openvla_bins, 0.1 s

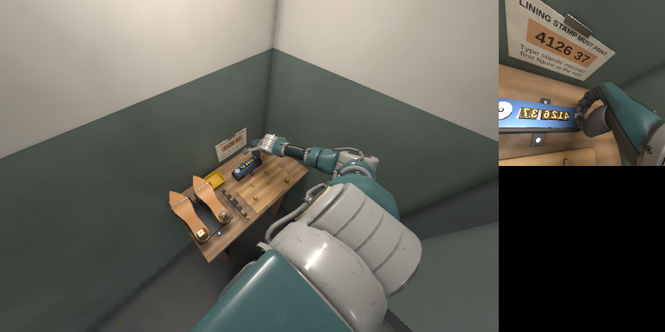R 35 -55 906, -1 57 82, -32 -78 53, 8, tips 14 36 123, 23 55 124, 7 62 124, -10 43 56, -22 42 51. Base. Head -42 55. Camera 1580, 0 -57 -82

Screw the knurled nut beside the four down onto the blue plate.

128 128 128 127 132 134 1 128 128 128 128 128 128 128 128 128 128 128 128 128 128 128 128 128 128 128 128
